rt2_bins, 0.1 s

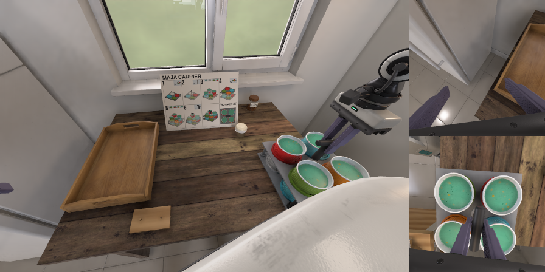R 244 -529 194, -1 0 -100, 94 -35 -1, 23. L 434 404 232, 48 21 -85, 39 -92 0, 128. Base. Camera 144 -33 547, 64 -29 -72, -41 -91 0

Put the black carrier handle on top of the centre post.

0 128 128 124 128 128 128 231 128 128 128 128 128 128 0 128 128 128
